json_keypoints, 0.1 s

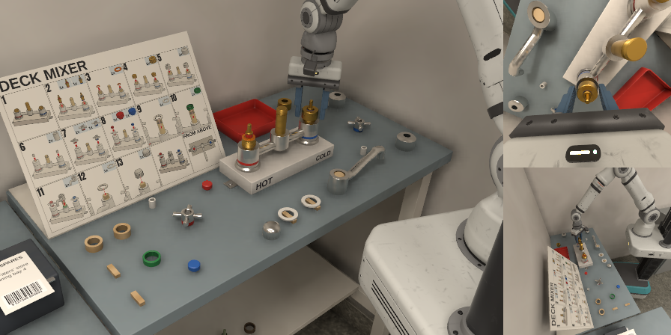R 585 124 105, 0 0 -100, 45 89 0, 44. Camera -453 610 725, 78 -27 -57, -29 -95 4
{"arm": {"points": [585.0, 123.8, 225.1, 570.3, 95.3, 105.1, 599.1, 152.5, 105.1]}}

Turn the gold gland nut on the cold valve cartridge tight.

{"arm": {"points": [585.2, 123.8, 224.9, 573.2, 100.7, 104.9, 596.5, 147.2, 104.9]}}
